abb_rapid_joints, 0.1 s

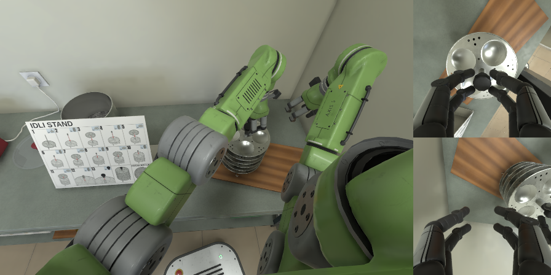R joints 46 -14 87 55 129 152 -11, 432 -484 289, 30 -1 -95, 2 100 0, 44, tips 18 -30 147, 18 30 146, -18 30 146, -18 -30 146. L joints -53 65 23 8 140 118 -161, 459 -308 250, 0 0 -100, -100 -9 0, 25, tips 18 20 147, 18 -21 147, -18 -21 147, -18 20 147. Torso joints 764. Base. Camera 101 -27 800, 54 -18 -82, -32 -95 0
T_ROB_R: MoveAbsJ [45.8,-14.1,86.9,55.1,129.4,152.3,-11.4], vmax, fine, tool0;
T_ROB_R: g_MoveTo 43.6;
T_ROB_R: Set_thumb [18.4,-29.6,146.9];
T_ROB_R: Set_index [18.4,30.0,146.5];
T_ROB_R: Set_middle [-18.4,29.6,146.4];
T_ROB_R: Set_ring [-18.4,-29.6,146.3];
T_ROB_L: MoveAbsJ [-53.1,64.9,22.9,7.9,140.4,117.6,-161.4], vmax, fine, tool0;
T_ROB_L: g_MoveTo 25.2;
T_ROB_L: Set_thumb [18.1,20.2,146.6];
T_ROB_L: Set_index [18.4,-21.0,146.5];
T_ROB_L: Set_middle [-18.4,-20.7,146.6];
T_ROB_L: Set_ring [-18.4,20.1,146.7];
Set_torso [764.0];
Set_base [0.0,0.0,0.0];

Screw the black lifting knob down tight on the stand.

T_ROB_R: MoveAbsJ [45.7,-14.1,87.1,54.8,129.4,152.3,-11.4], vmax, fine, tool0;
T_ROB_R: g_MoveTo 43.4;
T_ROB_R: Set_thumb [18.4,-28.8,146.9];
T_ROB_R: Set_index [18.4,29.3,146.4];
T_ROB_R: Set_middle [-18.4,29.6,146.3];
T_ROB_R: Set_ring [-18.4,-29.2,146.2];
T_ROB_L: MoveAbsJ [-53.1,63.3,21.2,14.2,137.8,122.4,-134.6], vmax, fine, tool0;
T_ROB_L: g_MoveTo 24.1;
T_ROB_L: Set_thumb [18.0,20.3,146.8];
T_ROB_L: Set_index [18.4,-20.8,146.6];
T_ROB_L: Set_middle [-18.4,-20.8,146.5];
T_ROB_L: Set_ring [-18.4,20.1,146.5];
Set_base [0.0,0.1,0.0];
